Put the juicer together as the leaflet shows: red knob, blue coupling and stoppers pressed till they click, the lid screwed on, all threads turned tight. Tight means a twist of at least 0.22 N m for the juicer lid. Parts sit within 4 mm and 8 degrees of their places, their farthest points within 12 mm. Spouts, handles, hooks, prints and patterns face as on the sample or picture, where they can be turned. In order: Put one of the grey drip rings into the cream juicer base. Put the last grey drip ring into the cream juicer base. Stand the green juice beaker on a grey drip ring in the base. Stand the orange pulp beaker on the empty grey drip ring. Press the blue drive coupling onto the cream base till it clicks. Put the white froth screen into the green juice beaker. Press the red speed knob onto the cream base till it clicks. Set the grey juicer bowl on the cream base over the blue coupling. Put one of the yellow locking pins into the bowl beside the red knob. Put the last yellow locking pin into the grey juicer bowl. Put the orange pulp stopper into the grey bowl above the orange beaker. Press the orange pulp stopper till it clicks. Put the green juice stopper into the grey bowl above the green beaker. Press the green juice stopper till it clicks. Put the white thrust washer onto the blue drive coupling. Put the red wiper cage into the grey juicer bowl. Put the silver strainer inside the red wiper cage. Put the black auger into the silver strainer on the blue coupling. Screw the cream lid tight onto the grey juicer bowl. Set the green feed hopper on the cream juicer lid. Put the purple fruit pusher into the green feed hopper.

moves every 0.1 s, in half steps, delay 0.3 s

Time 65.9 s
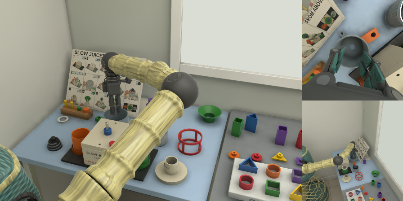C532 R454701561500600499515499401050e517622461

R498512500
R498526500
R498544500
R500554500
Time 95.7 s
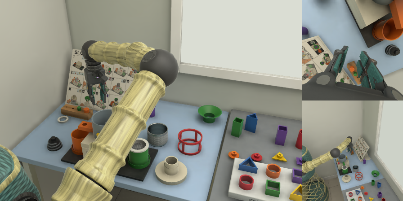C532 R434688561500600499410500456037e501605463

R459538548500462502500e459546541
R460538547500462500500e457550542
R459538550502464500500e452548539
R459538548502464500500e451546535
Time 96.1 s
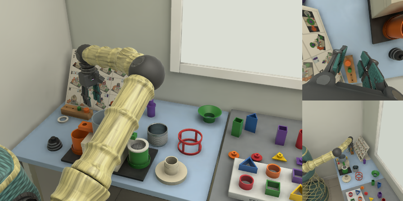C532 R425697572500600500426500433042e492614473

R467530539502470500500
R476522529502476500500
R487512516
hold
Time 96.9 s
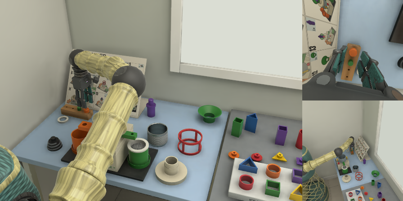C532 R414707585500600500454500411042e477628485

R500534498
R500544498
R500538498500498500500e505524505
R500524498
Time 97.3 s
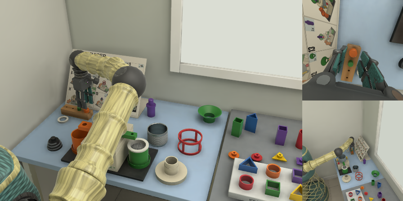C532 R414709585500600500454500411042e477629485

hold
hold
R500498500500500500460
hold
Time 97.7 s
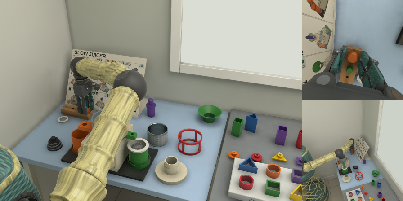C532 R414716585500600500455500411042e478633486

hold
hold
hold
hold
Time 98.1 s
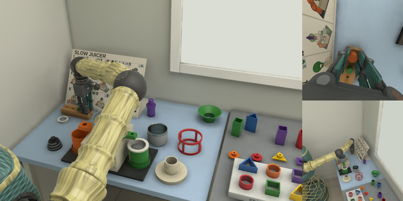C532 R414716585500600500455500411025e478633486

R498480500
R500460494
R505444464
R513440431500496502500e558446462
R516440411500494502500e572444451
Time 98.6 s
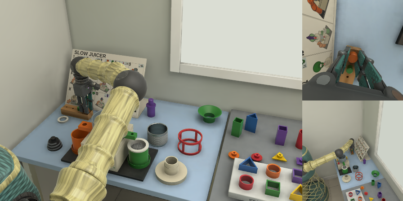C532 R414715585500600500455500411024e477632486

R519444404498494500500e569446447
R516446401e565448446
R516446401496494501500
R518446402496494501500
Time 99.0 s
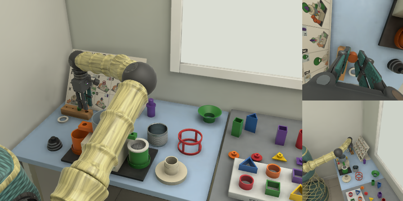C532 R416703573500600502456502410024e488621478

R518444402498494500500e555454441
R516444401498494500500e555460439
R518450400498494500500e552464437
R520466400498494499500e551472440
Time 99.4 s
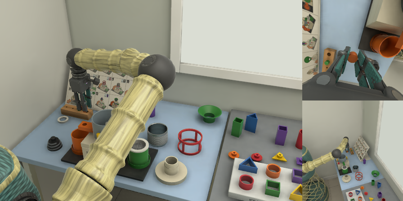C532 R420691552500600501460501408024e501609466

R518486400498494499500e548482444
R513506422
R507516449496498501500
R502512477
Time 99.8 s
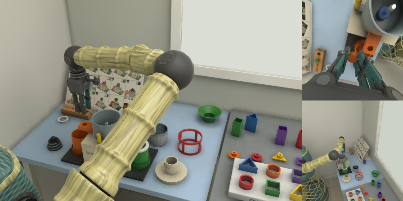C532 R424681531500600502464501407024e513601452

hold
R500500498
hold
hold
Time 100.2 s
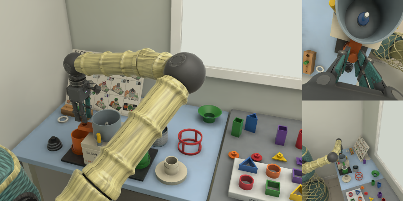C532 R426683519500600500466500406024e518600446

hold
R500502502
R500506502501500498500
R499508502
R498510500501498498500
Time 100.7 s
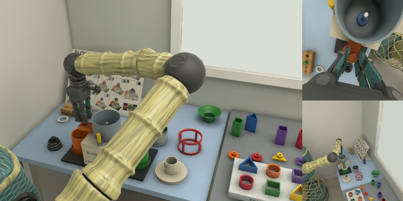C532 R426683518500600500466500406024e518600446

R500510500
R500512500
R500510500
R500510500
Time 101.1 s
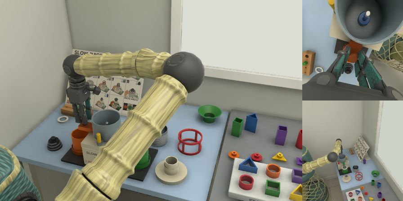C532 R426685519501600501467501406024e518600447

R500506498
hold
R498500500
hold
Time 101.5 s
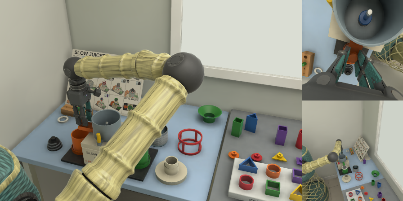C532 R426687519501600501467501406024e518601447

R500500500500500500538
hold
hold
R496502501492500502500e502514510
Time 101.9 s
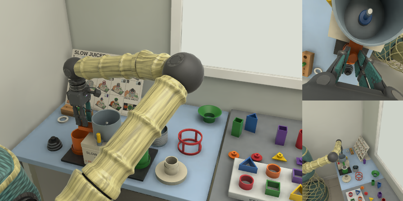C532 R426687519501600501467501406024e518601448

R497504503485500506500e503526518
R497508505475502508500
R495508503470502512500
R491508504466500513500
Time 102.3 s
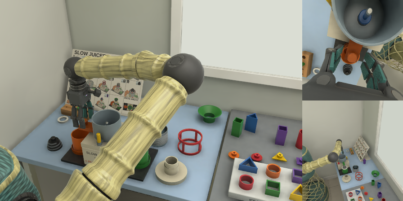C532 R426688519500600497467497406063e518602448

R493508506466500513500e490546535
R495510505466500513500e490550535
R495510505466500513500e490548534
R493508506466500513500e486546535
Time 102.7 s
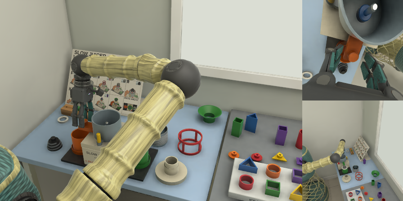C532 R425689520491596475468474409063e517609454

R493508506468500512500e484544533
R495508503471500509500e487542528
R497506503477500508492e488534524
R497502503487500505500
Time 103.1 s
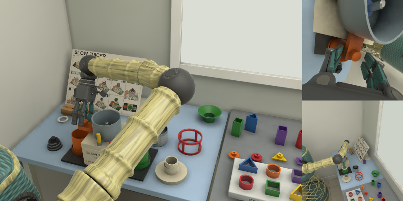C532 R424691521482586452471449419063e514619462

R498500500494500501474
hold
hold
hold
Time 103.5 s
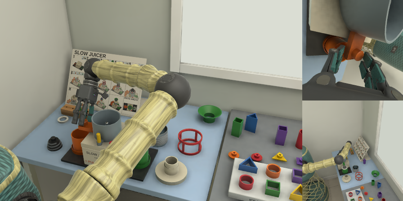C532 R423692522478577440474436427050e512626466

R500500500498500500500
hold
hold
hold
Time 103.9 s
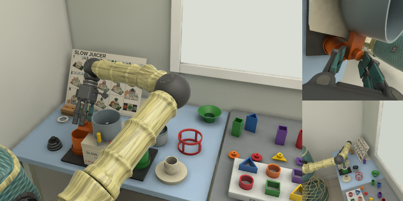C532 R423692522479577440474437427046e512626466

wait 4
R500500498
R501500498
hold
hold
R500500500496500501517
hold
hold
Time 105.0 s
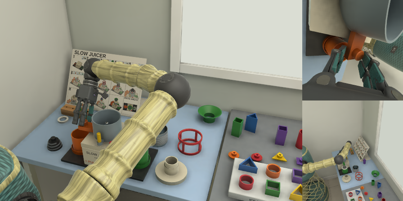C532 R423692522479577440474437427046e512626466

hold
hold
hold
R502488510
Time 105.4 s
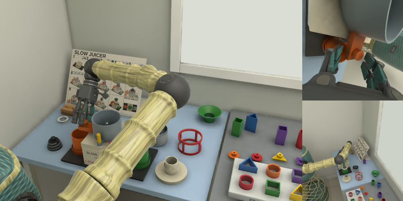C532 R423692522478576439474436428063e512626467

R506474523502500500496
R498464550510500498500
R486464574517500494491e456478522
R475488589525500492500e446486530
R468520595529500491496e441494534
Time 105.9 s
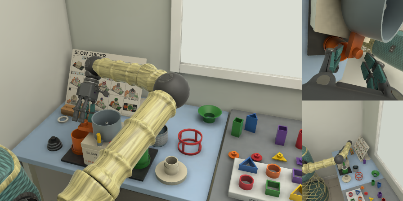C532 R424690524478577439474436428063e511625467

R469538597530500488500e435500537
R467542595530500488495e437504535
R467544595532500490500e439508534
R467544597532500490495e440508530
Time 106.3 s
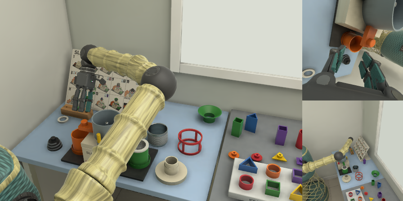C532 R420687542483586452471449419050e500622473

R469542597532500490500e438510530
R467540595532500490494e437512528
R468540593532500490500e439516526
R471540588531500490500e439518526
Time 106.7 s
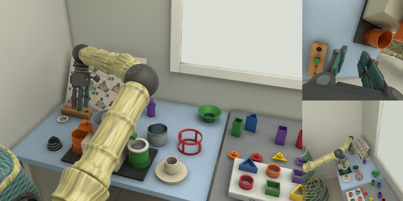C532 R413696563490595472468470410039e486624481

R477532570525502492500e451514519
R485518545517502494500
R493508522
hold
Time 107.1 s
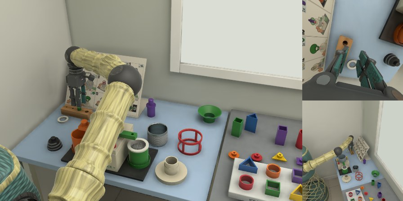C532 R406704583497600492467492406033e472628487

hold
hold
hold
hold
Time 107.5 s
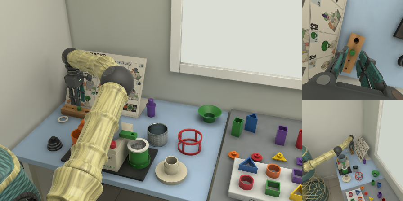C532 R404707589500600499466499406033e467629488

R500518500
R499536502
R499546502
R500540500
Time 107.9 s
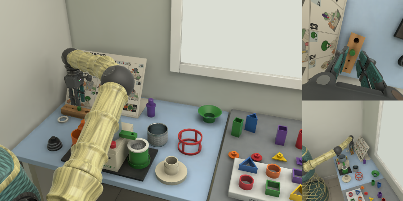C532 R404707589500600500466500406033e467629488

R500524498
hold
hold
R500498500502500500467
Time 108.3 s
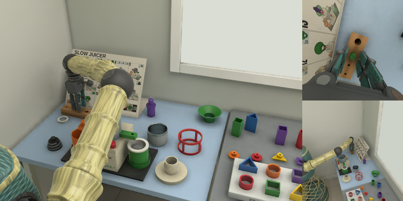C532 R404714589500600500466499406033e466633489

hold
hold
hold
hold
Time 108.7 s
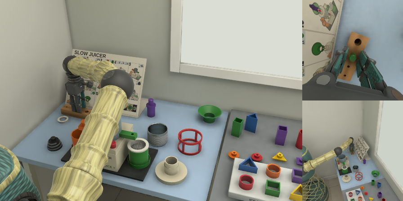C532 R404716589500600500466500406030e467633489

hold
R500482500e504500499
R503464495
R520450474
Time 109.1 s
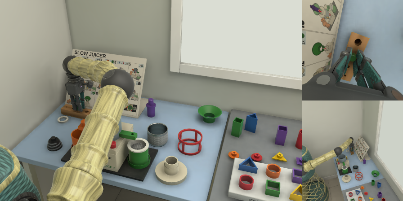C532 R404716589500600500466500406015e467633489

R539444451
R556442436e582444456
R560446429e587450451
R560450427e584452448
